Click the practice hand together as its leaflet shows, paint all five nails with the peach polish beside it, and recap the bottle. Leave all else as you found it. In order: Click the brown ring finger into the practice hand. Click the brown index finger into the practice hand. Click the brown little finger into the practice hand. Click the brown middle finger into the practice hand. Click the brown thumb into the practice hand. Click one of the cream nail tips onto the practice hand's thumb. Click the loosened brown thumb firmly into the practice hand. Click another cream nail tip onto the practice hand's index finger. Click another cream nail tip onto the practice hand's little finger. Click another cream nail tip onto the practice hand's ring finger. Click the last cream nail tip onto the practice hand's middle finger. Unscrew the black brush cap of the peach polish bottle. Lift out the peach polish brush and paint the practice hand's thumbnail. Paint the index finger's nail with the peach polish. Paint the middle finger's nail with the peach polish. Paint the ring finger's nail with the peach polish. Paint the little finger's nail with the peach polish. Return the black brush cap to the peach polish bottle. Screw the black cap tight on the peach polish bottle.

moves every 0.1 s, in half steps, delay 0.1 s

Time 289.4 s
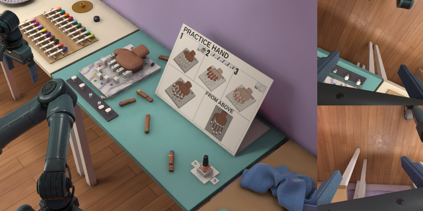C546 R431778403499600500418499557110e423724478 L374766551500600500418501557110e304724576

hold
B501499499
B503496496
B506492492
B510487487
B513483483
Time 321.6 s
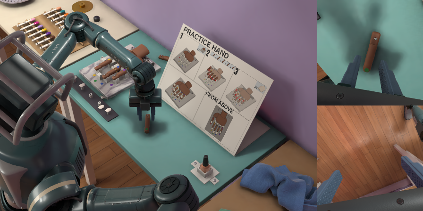C546 R471778326500600501459499591110e503724394 L481807532500600500600500500034e423737578

hold
L499512482498504500497
L500526464498506500500
L499534470500506500500
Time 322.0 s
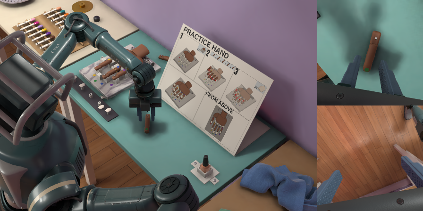C546 R471778326500600501459499591110e503724394 L480808530500600500600500498031e425738577

L500532488
L500526500
L500518502500500500477
L500510500
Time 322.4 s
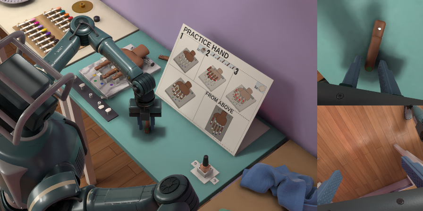C546 R471778326500600501459499591110e503724394 L481814527500600500600500497031e427740576

hold
hold
L500500500
L500484500
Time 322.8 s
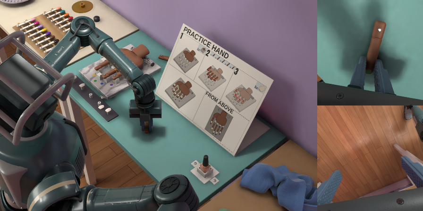C546 R471778326500600501459499591110e503724394 L481815527500600500600500497016e427741576

L498464502500502500500
L493440517500516500500
L485426535500534500500
L478422550500556500500
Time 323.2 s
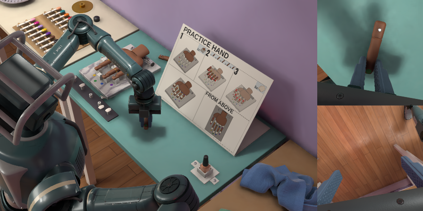C546 R471778326500600501459499591110e503724394 L480808528500600500600500492016e425738577

L473428557500570500500
L471452557500576502500e443492521
L472476555500578502500
L474492551500580502500
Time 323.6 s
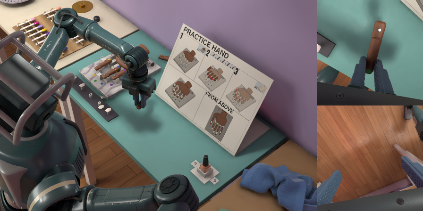C546 R471778326500600501459499591110e503724394 L475794539500600500586500449016e413735582

L475498548500582500500
L475500548500580500500
L476502550500580500500
L477500548500580500500
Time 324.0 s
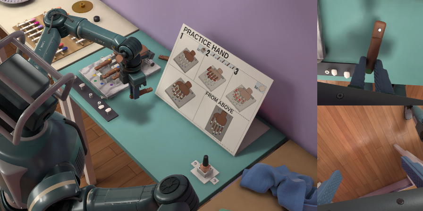C546 R471778326500600501459499591110e503724394 L469793550500600500544500410016e403739586

L477500548500580500500e459512509
L476500550500580502500e461508506
L476500550500580502500e461512506
L475500548500580500500e462512504
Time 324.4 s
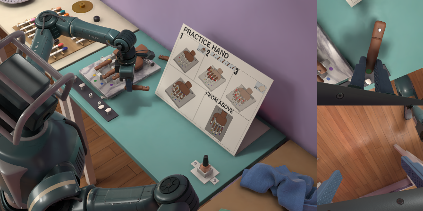C546 R471778326500600501459499591110e503724394 L464793560500600500488500401016e395742588

L475500548500580500500
L475500548500580500500
L475500548500580502500
L475500548500580502500
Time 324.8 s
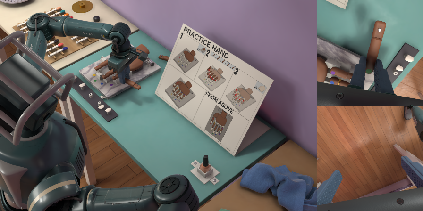C546 R471778326500600501459499591110e503724394 L459793571500600500436500423016e387745589

L475500548500580500500
L475500548498580500500
L475500548498580502500
L477500548500580502500
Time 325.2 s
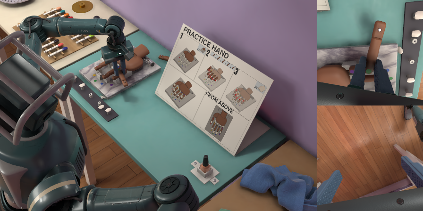C546 R471778326500600501459499591110e503724394 L454793581500600500405500470016e380748589

L477498548500580500500
L476500550500582500500
L475502548500580500500e477500496
L475504548500578500500
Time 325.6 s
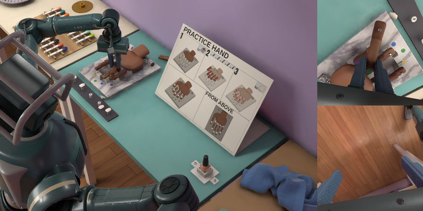C546 R471778326500600501459499591110e503724394 L449793591500600500404500527016e375750588

L475506548500574500500
L478522542500560502500
L483532533500542502500
L491530520500522500500
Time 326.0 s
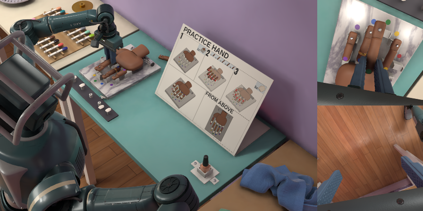C546 R471778326500600501459499591110e503724394 L445795601500600500429500571016e371751588

L497522507
L500512500
hold
hold
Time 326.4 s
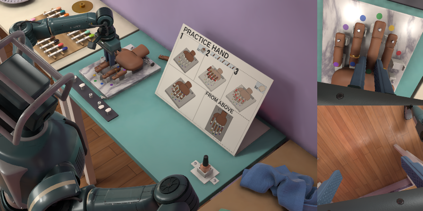C546 R471778326500600501459499591110e503724394 L443800603500600500436500577016e370752588

L500508500
L500516500498500502500
L500518500
L500516500
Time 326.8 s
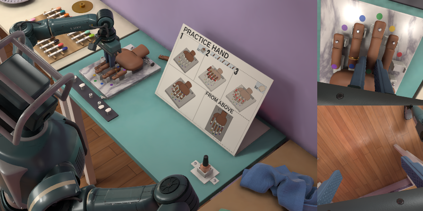C546 R471778326500600501459499591110e503724394 L443802603499600499436500577016e370752588

L500516500
L500516500
L500514500
L500520500
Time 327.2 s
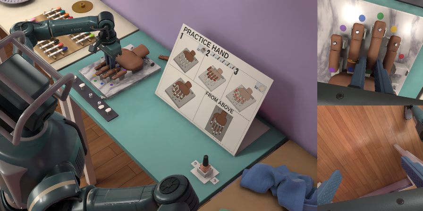C546 R471778326500600501459499591110e503724394 L444805603500600500436500577016e370753588

L500526500
L500530500
L498534500
hold
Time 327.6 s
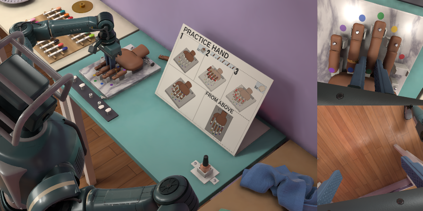C546 R471779325500600501459499591110e503724394 L444805603500600500436500577016e370753588

L498518500
L500500500
L500496500
hold
hold
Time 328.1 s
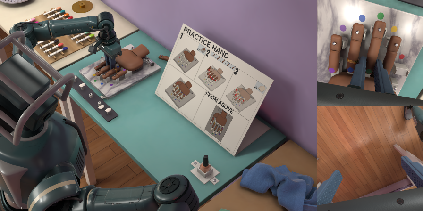C546 R471778326500600500460499591110e503724394 L444805603500600500436500577016e370753588

L500500500500500500500
hold
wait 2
L500500500500500500510
L500500500500500500506
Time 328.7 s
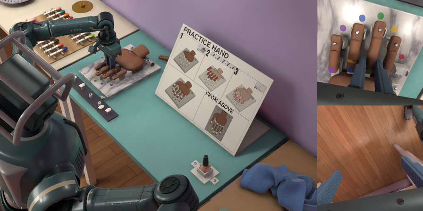C546 R471778326500600501459499591110e503724394 L444805603500600500436500577016e370753588

hold
hold
L500498500
L500482500
L502462500
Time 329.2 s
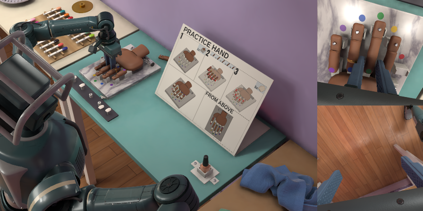C546 R471778326500600501459499591110e503724394 L443805603500600500436500577022e370753588

L511450502500482502500
L521446507503460504503
L528456510505440505500
L530470509505428505500
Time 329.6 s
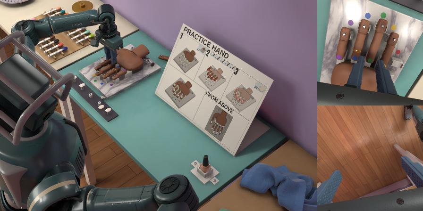C546 R471778326500600501459499591110e503724394 L445796604499600500427499568025e373751588

L528484510503422506500
L528494508503422506500
L526500508503422506500
L525502506503420506503e538486500
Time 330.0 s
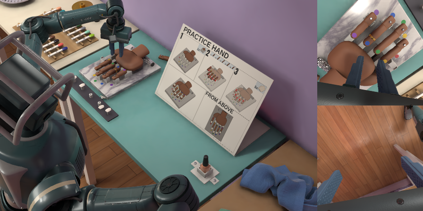C546 R471778326500600501459499591110e503724394 L451791606494600500402494521025e382748589

L523500506501420506500
L525498506499422506500
L525502504499422504500
L525502504499422504500
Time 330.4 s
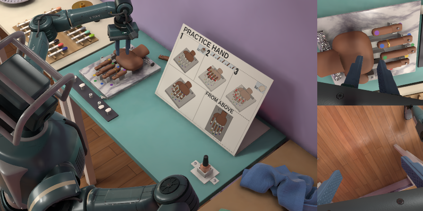C546 R471778326500600501459499591110e503724394 L457791607490599496407489465028e390746589

L525500504497422505500
L527500506497420505500
L529500505496420503500
L529500505496422503503e526494496
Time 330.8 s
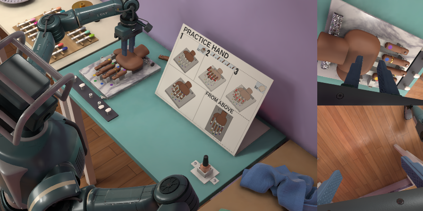C546 R471778326500600501459499591110e503724394 L462791608491599488441485421028e397746588

L527500504494422503500e522494497
L529500505494422501500e514494496
L529500505496422499500e506500499
L532500507496422499500
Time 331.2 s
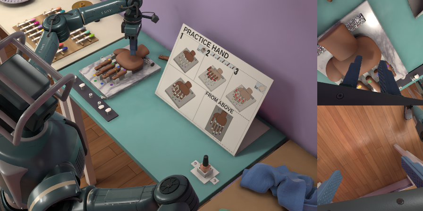C546 R471778326500600501459499591110e503724394 L469791609500598479500479402031e402745587

L532500507496420499500
L532500507495420497503
L530500509495422495500
L530500509495422495500
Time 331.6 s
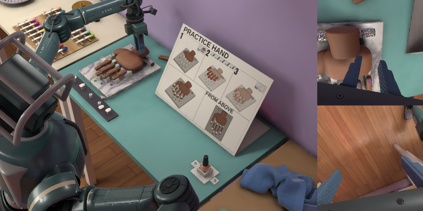C546 R471778326500600501459499591110e503724394 L475791610511597479547476415033e402746587

L532500511497420494500
L530500511497420494500
L528500512499422494500
L528500512499422494500e490488500
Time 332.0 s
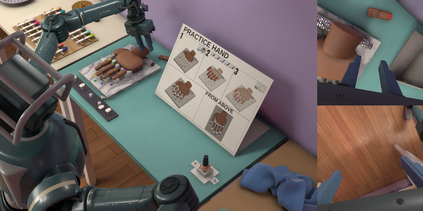C546 R471778326500600501459499591110e503724394 L482791613527596488587471460034e399746588

L530500513499422494500e493488497
L529500514501420492503
L529508516501420494500
L531516515503420493500
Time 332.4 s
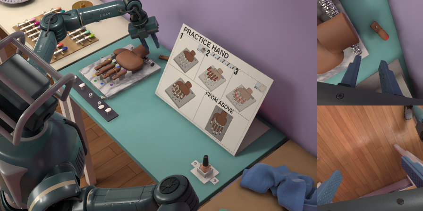C546 R471778326500600501459499591110e503724394 L487791615533594502594467506035e399745588

L535530517503422493500
L533544517505422493500
L531550517505426495500
L531550515505434495500
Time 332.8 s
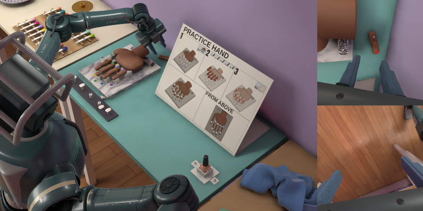C546 R471778326500600501459499591110e503724394 L495798619529593525571462560037e408745586

L524540512503448495500
L515528508502464498500
L507514505502480498500
L502504502502492500500
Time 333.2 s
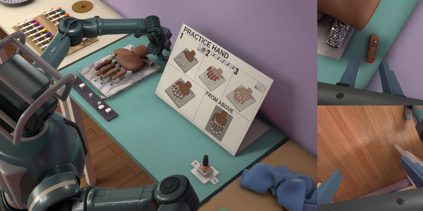C546 R471778326500600501459499591110e503724394 L499805621521592534548460578037e415747583

L500500500
hold
L500502500500500500495
L505510505
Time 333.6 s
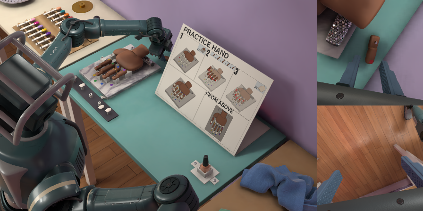C546 R471778326500600501459499591110e503724394 L499806621520591536545459579037e416747583

L512522510500502500500e517506493
L514530512
L510530513500502500500
L506526509
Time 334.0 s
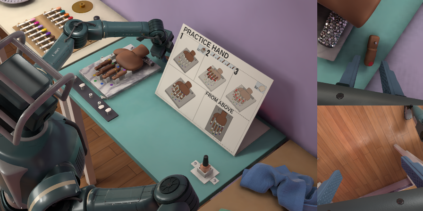C546 R471778326500600501459499591110e503724394 L501810623520591535546459579037e419748582

L505520507500500500490
hold
L500504502
L498504498494500503500
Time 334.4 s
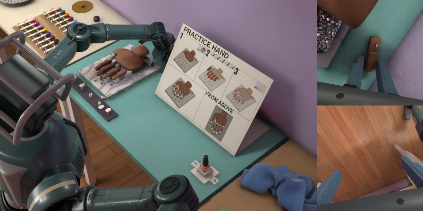C546 R471778326500600501459499591110e503724394 L502814624520591535546460579023e421751581

L495506495489500506500
L492508487482500511500
L489510480474500516500
L486510476469500519500
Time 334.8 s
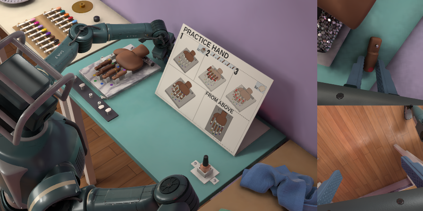C546 R471778326500600501459499591110e503724394 L501814623515595526548470582023e426752579

L483508472467500520500
L486506476472500517500
L491502483480500511500
L494500489485500508486e567526441
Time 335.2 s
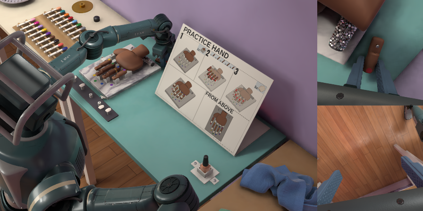C546 R471778326500600501459499591110e503724394 L499816619504600507550492586023e434755574

L494500491491500506500e556522446
Le528512471
hold
hold
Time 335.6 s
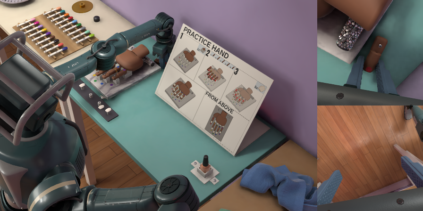C546 R471778326500600501459499591110e503724394 L498816616500600500551500586023e443759565

hold
hold
hold
L500498500
L500486500
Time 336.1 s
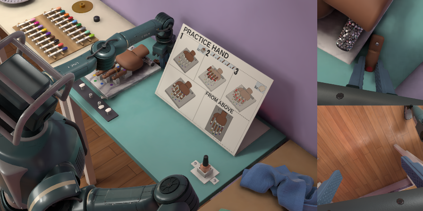C546 R471778326500600501459499591110e503724394 L498816617500600500551500586019e443759565

L500470500e491482509
L494456501500512500500e461464537
L484450503500530500500
L474448502498544500500
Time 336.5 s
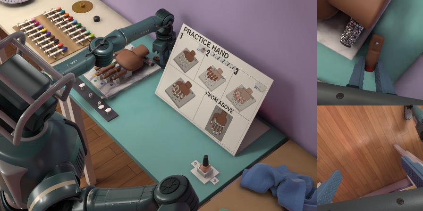C546 R471778326500600501459499591110e503724394 L497809617500600500556500583019e437753571

L466444503498560500500
L460442502498574500500
L458448503498582498500
L460460504498582500500
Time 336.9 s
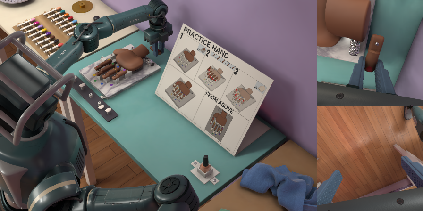C546 R471778326500600501459499591110e503724394 L489798617500600500587500550019e424745579

L464478504498582500500e454482517
L470490501498582500500
L470498503498580500500
L472498502498580500500
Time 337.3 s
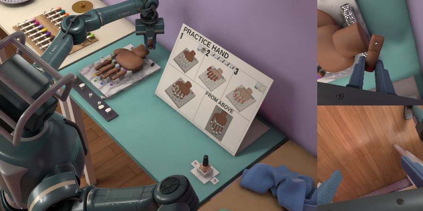C546 R471778326500600501459499591110e503724394 L482793618500600500600500492019e416743583

L472500502500582500500
L472500502500582500500
L472500502498582500500
L472500502498582500500
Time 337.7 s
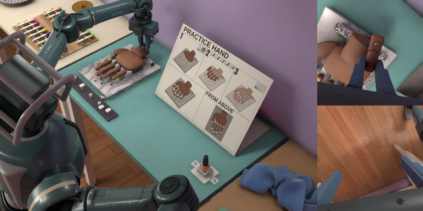C546 R471778326500600501459499591110e503724394 L476793619500600500579500439019e409744585

L472500502498582500500
L470498503498582500500
L470498503498582500500
L472500502500582500500
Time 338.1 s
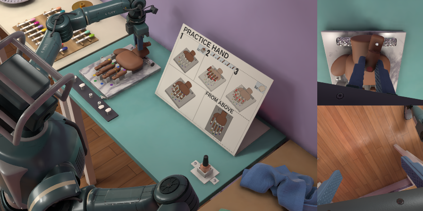C546 R471778326500600501459499591110e503724394 L471793619500600500538500407019e404744587

L472500502500582500500e468500505
L472500502498582500500e470496503
L470500503498582500500
L472500502498582500500
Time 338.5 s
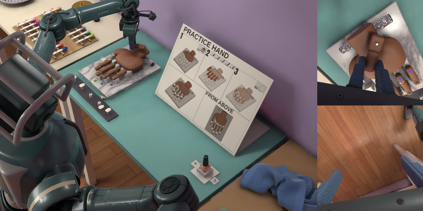C546 R471778326500600501459499591110e503724394 L465793620500600500480500402019e397744588

L472500502498582500500
L472500502498582500500
L472500502500582500500
L470500503500582500500
